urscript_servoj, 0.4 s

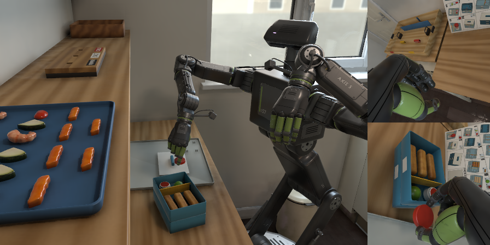R joints 105 34 -111 108 73 -44 27, 491 -47 137, 12 -12 -99, 59 81 -3, 23, tips 15 21 124, 15 74 125, 7 44 65, -10 42 58, -22 41 52. L joints 115 71 -68 122 84 -115 69, 372 335 373, -1 0 -100, -90 -43 1, 18, tips 15 -30 125, 21 -63 125, 5 -63 125, -12 -63 122, -27 -66 109. Torso joints 449. Base. Camera 939 895 740, -40 -82 -40, -90 44 0
servoj([1.8365, 0.5901, -1.9418, 1.8935, 1.2760, -0.7715, 0.4762]) # right
rq_move(193) # right
set_thumb([0.015, 0.021, 0.124]) # right
set_index([0.015, 0.074, 0.125]) # right
set_middle([0.007, 0.044, 0.065]) # right
set_ring([-0.010, 0.042, 0.058]) # right
set_little([-0.022, 0.041, 0.052]) # right
servoj([2.0084, 1.2321, -1.1888, 2.1323, 1.4740, -2.0010, 1.2016]) # left
rq_move(206) # left
set_thumb([0.015, -0.030, 0.125]) # left
set_index([0.021, -0.063, 0.125]) # left
set_middle([0.005, -0.063, 0.125]) # left
set_ring([-0.012, -0.063, 0.122]) # left
set_little([-0.027, -0.066, 0.109]) # left
set_torso([0.449])
set_base([0.000, 0.000, 0.0000])

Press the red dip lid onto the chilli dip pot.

servoj([1.7980, 0.3103, -1.9239, 1.5478, 1.2594, -0.8664, 0.6981]) # right
rq_move(233) # right
set_thumb([0.016, 0.029, 0.123]) # right
set_index([0.016, 0.065, 0.124]) # right
set_middle([0.007, 0.045, 0.063]) # right
set_ring([-0.010, 0.043, 0.057]) # right
set_little([-0.021, 0.042, 0.052]) # right
servoj([2.0072, 1.2339, -1.1887, 2.1359, 1.4752, -1.9998, 1.2039]) # left
set_torso([0.450])
